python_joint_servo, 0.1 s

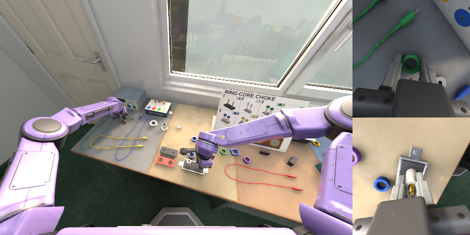R joints 120 34 47 129 78 66 -32, 356 -117 806, 0 0 -100, -99 -14 0, 21. L joints 97 33 46 55 -67 -51 63, 707 387 771, 39 17 -91, 42 -91 0, 35. Torso joints 676. Base. Head 0 47. Camera 130 0 1392, 68 0 -73, 0 -100 0
right.servo_j([2.091, 0.593, 0.822, 2.253, 1.353, 1.151, -0.561])
right.gripper.move(0.021)
left.servo_j([1.693, 0.577, 0.800, 0.955, -1.167, -0.883, 1.091])
left.gripper.move(0.035)
torso.move(0.676)
base.move(0.000, 0.000, 0.000)
head.move(0.001, 0.821)

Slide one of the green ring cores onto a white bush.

right.servo_j([2.099, 0.596, 0.822, 2.263, 1.345, 1.151, -0.550])
right.gripper.move(0.036)
left.servo_j([1.754, 0.603, 0.800, 1.011, -1.166, -0.927, 1.115])
left.gripper.move(0.025)
head.move(0.003, 0.820)
